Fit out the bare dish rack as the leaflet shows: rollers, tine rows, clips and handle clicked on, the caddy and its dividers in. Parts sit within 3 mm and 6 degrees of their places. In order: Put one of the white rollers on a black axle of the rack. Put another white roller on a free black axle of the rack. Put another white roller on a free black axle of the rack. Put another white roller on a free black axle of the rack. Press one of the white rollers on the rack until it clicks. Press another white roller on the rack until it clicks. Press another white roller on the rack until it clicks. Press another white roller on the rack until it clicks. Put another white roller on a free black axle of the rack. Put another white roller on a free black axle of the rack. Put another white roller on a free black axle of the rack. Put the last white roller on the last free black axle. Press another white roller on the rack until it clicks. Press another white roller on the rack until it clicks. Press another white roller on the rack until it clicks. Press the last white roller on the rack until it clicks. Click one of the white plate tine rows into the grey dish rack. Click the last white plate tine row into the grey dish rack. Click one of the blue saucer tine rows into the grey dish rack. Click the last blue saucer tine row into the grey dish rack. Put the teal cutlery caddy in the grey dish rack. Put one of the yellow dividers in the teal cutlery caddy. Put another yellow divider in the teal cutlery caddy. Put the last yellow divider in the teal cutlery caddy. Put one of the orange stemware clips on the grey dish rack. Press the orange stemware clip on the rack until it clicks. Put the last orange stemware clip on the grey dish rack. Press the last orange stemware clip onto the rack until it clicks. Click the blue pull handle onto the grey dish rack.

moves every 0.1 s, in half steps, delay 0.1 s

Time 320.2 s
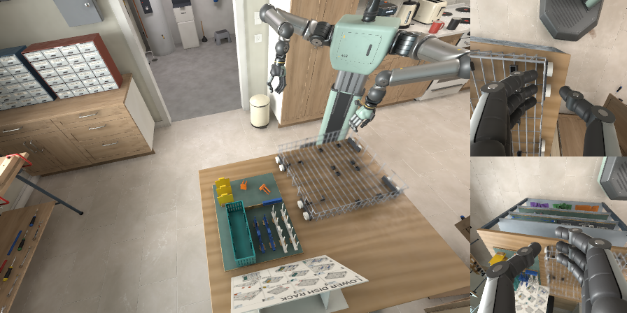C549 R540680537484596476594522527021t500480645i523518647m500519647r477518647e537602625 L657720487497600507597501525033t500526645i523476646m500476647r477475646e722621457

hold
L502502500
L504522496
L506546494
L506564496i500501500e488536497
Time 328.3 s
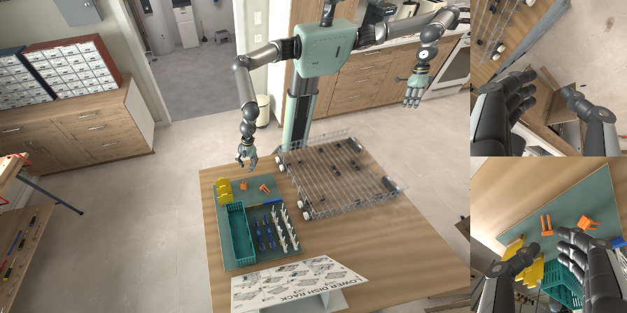C549 R494718417491598483596504472024t500478645i523520647m500520647r477520647e492622504 L707680483504596471554522581036t500527645i523474646m500474646r477474647e751609557

B516451575
B515453571
B514456567
R501496504 B513460562
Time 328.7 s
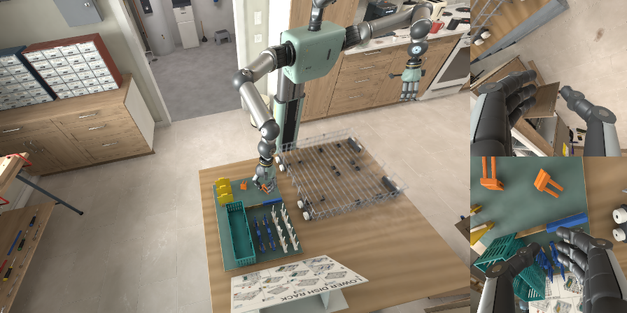C549 R517718383496598482600504496024t500478645i523520647m500520647r477520647e496622462 L708680499511596473532522592036t500527645i523474646m500474646r477474647e730609584

B511463557
B509468549
B508472542
B507477535
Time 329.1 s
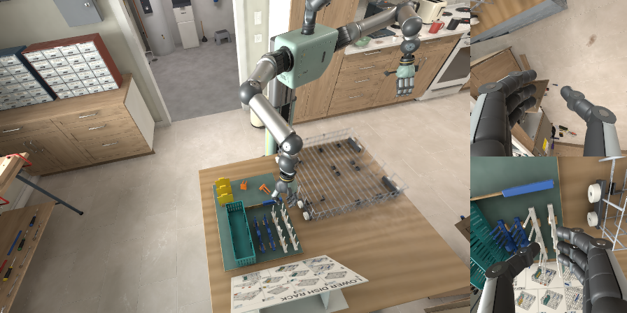C549 R537718365498598481599504512024t500478645i523520647m500520647r477520647e503622440 L707680509515596475517522596036t500527645i523474646m500474646r477474647e716609597

B505483526
B503489518
B501494509
hold
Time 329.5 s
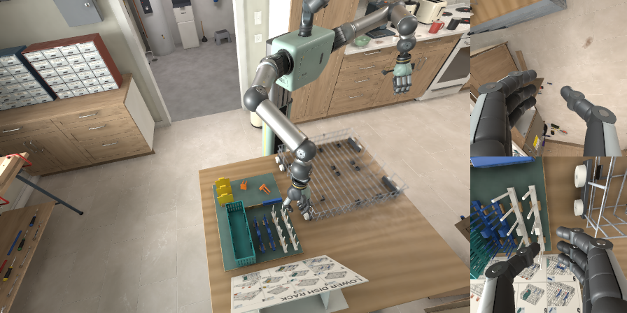C549 R545718359499598481598504518024t500478645i523520647m500520647r477520647e506622432 L707680512516596476512522597036t500527645i523474646m500474646r477474647e710609601

hold
hold
hold
hold
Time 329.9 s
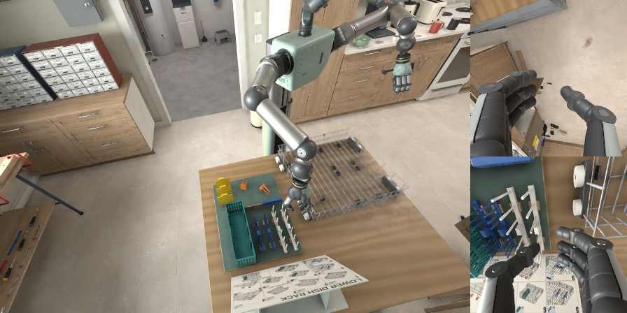C549 R545718359500598481598504518024t500478645i523520647m500520647r477520647e506622432 L707680513516596476512522597036t500527645i523474646m500474646r477474647e710609601

hold
hold
hold
E498500
E481500
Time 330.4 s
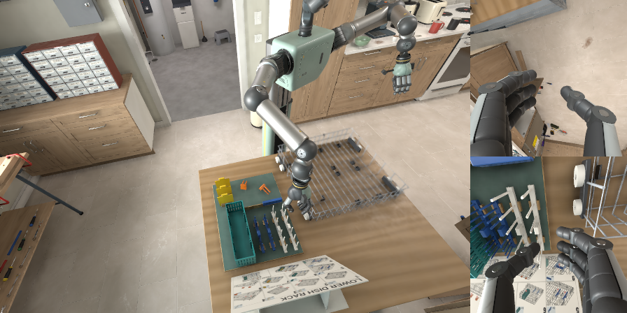C549 R545718359500598481598504518024t500478645i523520647m500520647r477520647e506622432 L707680513516596476512522597036t500527645i523474646m500474646r477474647e710609601

E451500
E416500
E387500
E372500
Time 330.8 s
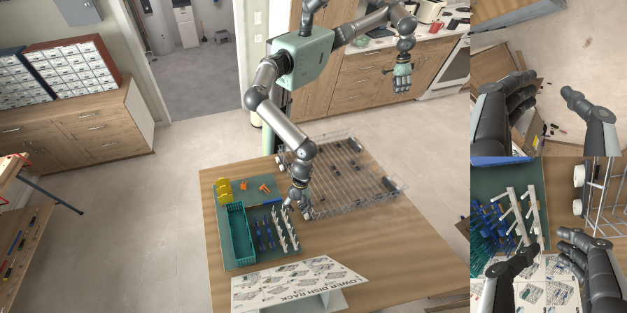C549 R545718359500598481598504518024t500478645i523520647m500520647r477520647e506622432 L707680513516596476512522597036t500527645i523474646m500474646r477474647e710609601

E373500
E389500
E419500
hold
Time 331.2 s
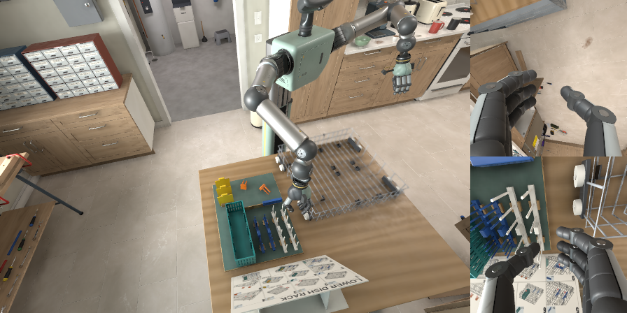C549 R545718359500598481598504518024t500478645i523520647m500520647r477520647e506622432 L707680513516596476512522597036t500527645i523474646m500474646r477474647e710609601

hold
hold
hold
hold
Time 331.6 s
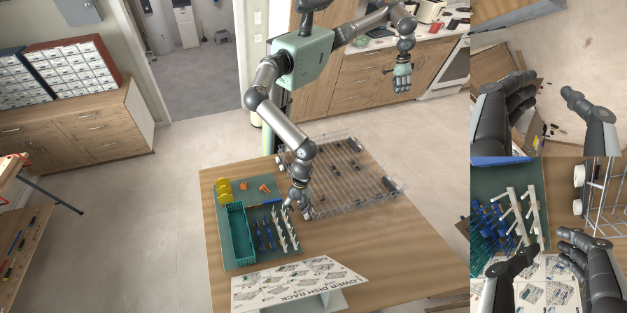C549 R545718359500598481598504518024t500478645i523520647m500520647r477520647e506622432 L707680513516596476512522597036t500527645i523474646m500474646r477474647e710609601

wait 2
R491504489
R480512474499500502500e525522490
R473520462501498504500e537530487
R470524457
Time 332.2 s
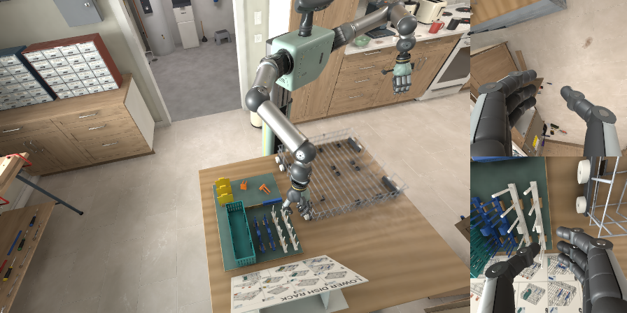C549 R542720355499598481598505518024t500478645i523520647m500520647r477520647e510626430 L707680513516596476512522597036t500527645i523474646m500474646r477474647e710609601

R473518462499498502500
R477512469
R486506484499500502500
hold
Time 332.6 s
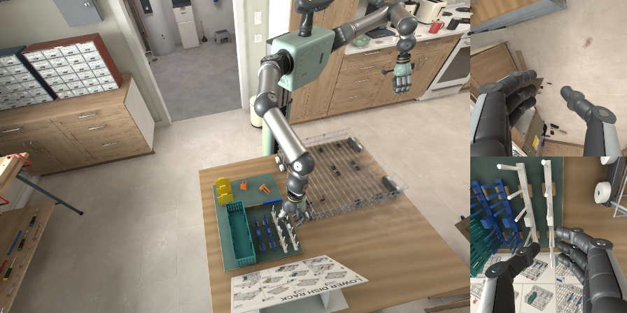C549 R537724347498598482598506519024t500478645i523520647m500520647r477520647e517630429 L707680512516596476512522597036t500527645i523474646m500474646r477474647e710609601

R499496504498500501500
hold
hold
R502510517500502500500
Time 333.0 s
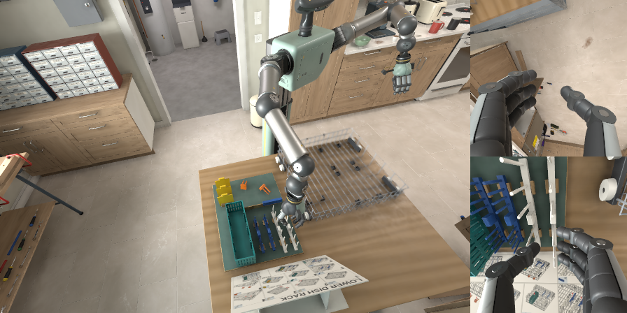C549 R536724347496598481598507519024t500478645i523520647m500520647r477520647e517630429 L707680513516596476512522597036t500527645i523474646m500474646r477474647e710609601

R505524528
R502540523
R499552510
R499558502
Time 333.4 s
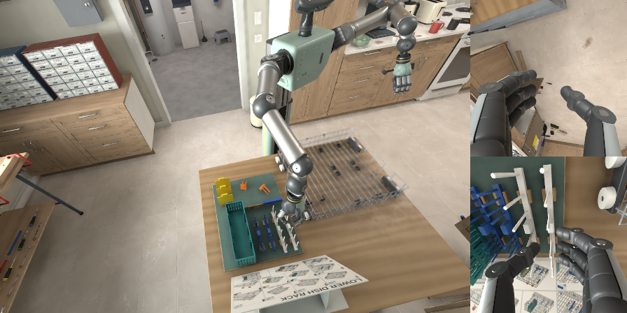C549 R537731350496598481598507518024t500478645i523520647m500520647r477520647e515633429 L707680513516596476512522597036t500527645i523474646m500474646r477474647e710609601

R501556502
R499544502
R499530502
R499514504
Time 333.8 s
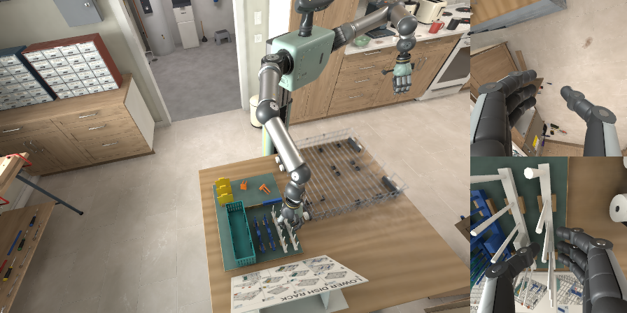C549 R537742350496598482598507518024t500478645i523520647m500520647r477520647e518640429 L707680512516596476512522597036t500527645i523474646m500474646r477474647e710609601

R499502504
hold
hold
Rt500501500i500498500m500498500r500497500
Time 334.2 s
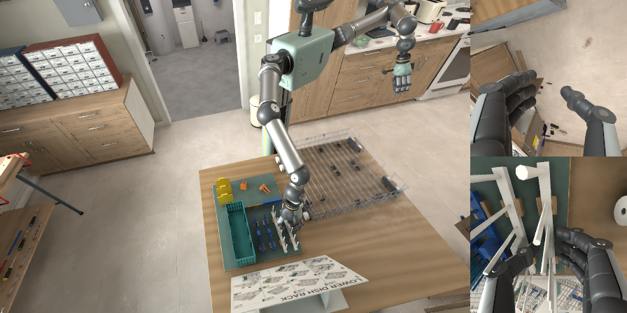C549 R537744350496598481598507518024t500478645i523520647m500520647r477520647e518640429 L707680513516596476512522597036t500527645i523474646m500474646r477474647e710609601

R499496504t500505500i500495500m500495500r500494500
Ri500495500m500495500
R497498503t500505500i500495500m500495500r500494500
Rt500505500i500495500m500494500r500494500
Rt500505500i500495500m500495500r500494500
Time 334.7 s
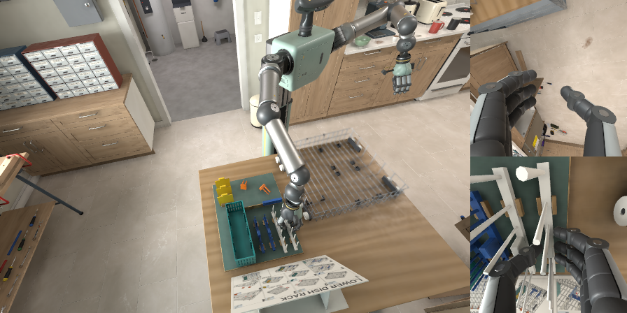C549 R537744350496598481598507518014t500483645i523515647m500515647r477514647e518640429 L707680513516596476512522597036t500527645i523474646m500474646r477474647e710609601

R499498502t500505500i500495500m500494500r500494500
Rt500499500i500495500m500499500r500494500
Rt500499500i500495500m500499499r500495500
R499496504i500494500
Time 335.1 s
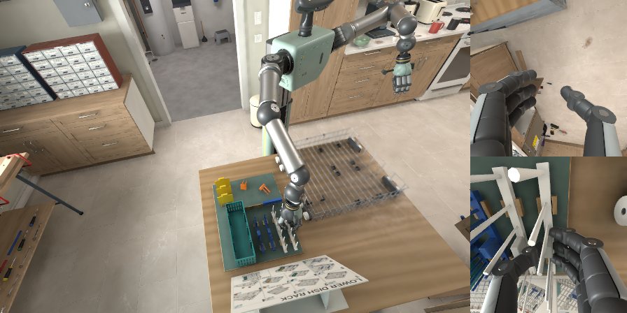C549 R537744350496598481598507518010t500485645i523509647m500513648r477507647e518640429 L707680513516596476512522597036t500527645i523474646m500474646r477474647e710609601

R499480504t500516493i500493496m500490496r500493496
R499460502t500530483i500487492m500482492r500486492
R499434502t500539473i500481489m500477489r500481489
R499412504t500536476m500476489
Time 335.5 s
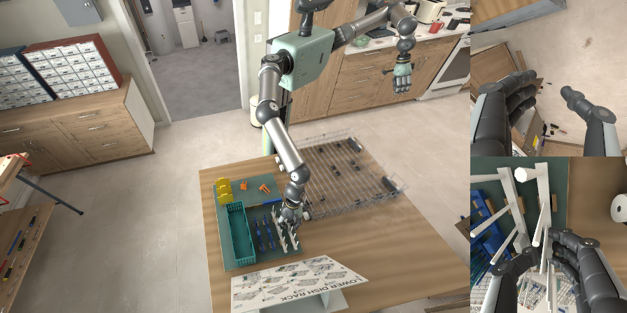C549 R537740350496598481598507518006t500487644i523506646m500511647r477505646e517638429 L707680512516596476512522597036t500527645i523474646m500474646r477474647e710609601

R501398504m500476488
R501396504t500533477m500475487
R501408504t500533478i500480489m500474487
R499428504
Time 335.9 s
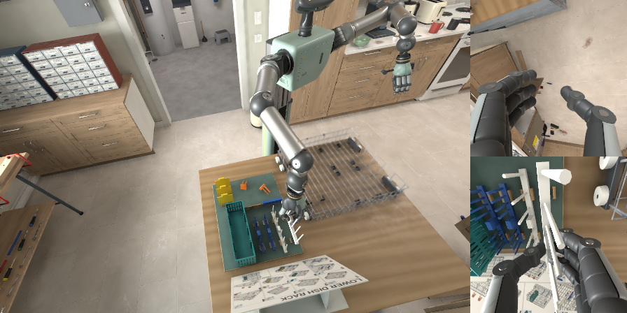C549 R537717350497598481598507518005t500489643i523507646m500512647r477504646e511625430 L707680513516596476512522597036t500527645i523474646m500474646r477474647e710609601

R499460504
R499486502
hold
hold
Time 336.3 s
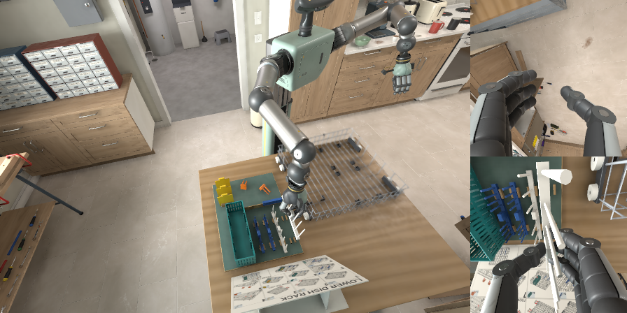C549 R537710350496598481598507518005t500489643i523507646m500512647r477504646e511623430 L707680513516596476512522597036t500527645i523474646m500474646r477474647e710609601

R524498519501500498500
R553498533e506492500
R579496546503498497500e515490498
R597496555504498495500e522494496
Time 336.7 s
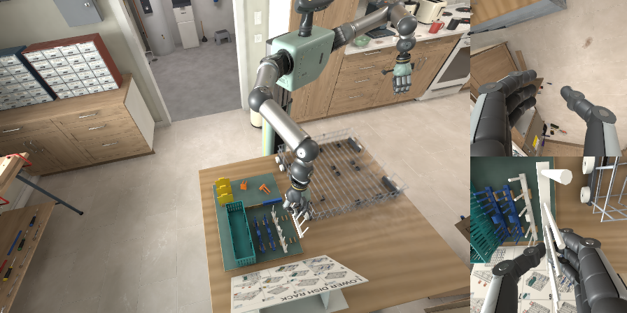C549 R544710354497598482598506518005t500489643i523507646m500512647r477504646e511622431 L706680512516596476512522597036t500527645i523474646m500474646r477474647e710609601

R604498559504498495500e526498495
R604498559504498495500e533496494
R604496559502498494500t500532479m500473486
R604496561502498494500
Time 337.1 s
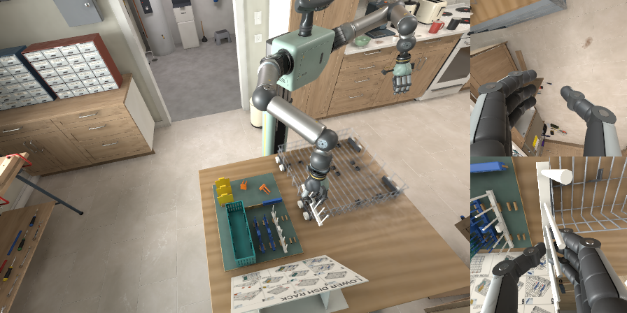C549 R568710367502599484598502520005t500489643i523507646m500512647r477504646e517621430 L707680513516596476512522597036t500527645i523474646m500474646r477474647e710609601

R604498561504498495500
R604498559504498495500
R604498559504498495500
R604498559504496495500e569498498
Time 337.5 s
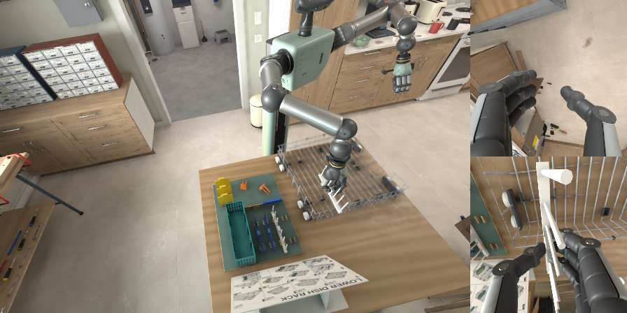C549 R591710380505599486598498521005t500489643i523507646m500512647r477504646e528621428 L707680513516596476512522597036t500527645i523474646m500474646r477474647e710609601

R603498557502496494500e572496501
R601498556502498494500
R604498559502498494500
R602498559504498495500
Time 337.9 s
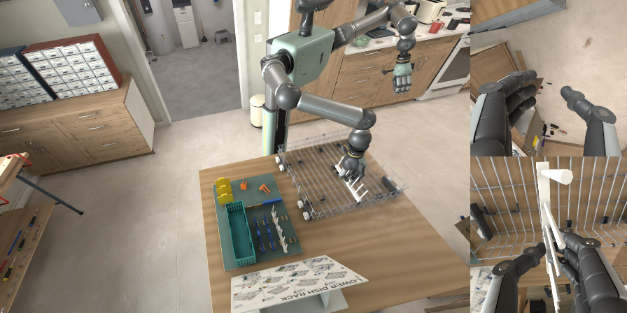C549 R614710392509599488597494523005t500489643i523507646m500512647r477504646e543621429 L707680513516596476512522597036t500527645i523474646m500474646r477474647e710609601

R603502557504498495500
R601512556502498492500
R593536554502498494500t500532480m500472485e577526521
R584556548502498494500e580536526
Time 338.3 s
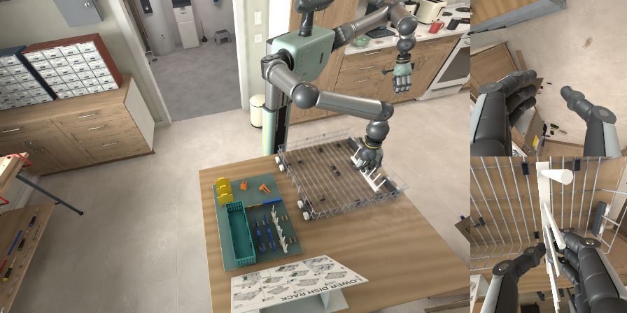C549 R637712405514599490596489525005t500489643i523507646m500512647r477504646e560625433 L707680513516596476512522597036t500527645i523474646m500474646r477474647e710609601

R570572540501498496500e573548528
R557580534501498496500e565552526
R532576521
R511560507
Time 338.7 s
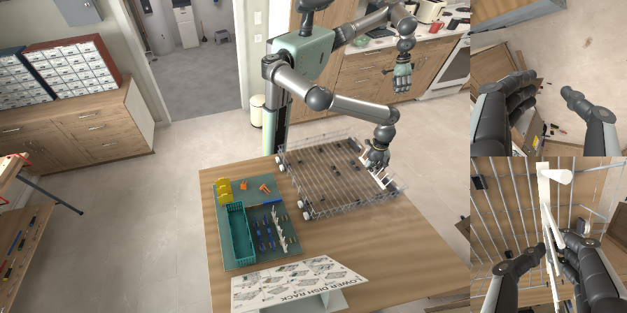C549 R652729413516598492596487526005t500489643i523507646m500512647r477504646e573635438 L707680513516596476512522597036t500527645i523474646m500474646r477474647e710609601

R498534501
hold
hold
R496498501
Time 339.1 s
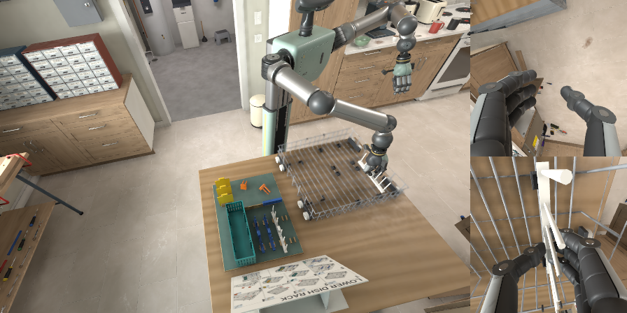C549 R653735413516598491596487526005t500489643i523507646m500512647r477504646e574638439 L707680513516596476512522597036t500527645i523474646m500474646r477474647e710609601

hold
hold
R494498498
Rt500531480m500471484
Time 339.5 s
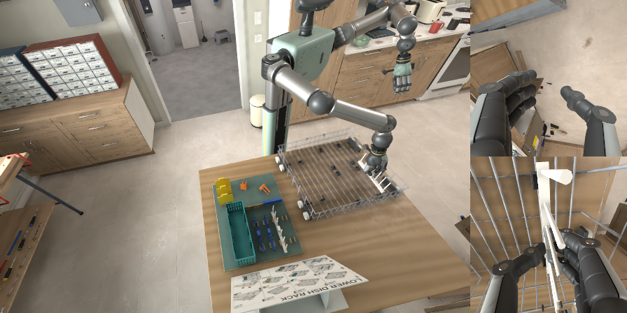C549 R653735413516598491596487526005t500489643i523507646m500512647r477504646e573638439 L707680513516596476512522597036t500527645i523474646m500474646r477474647e710609601

hold
hold
hold
R494510500499500498500
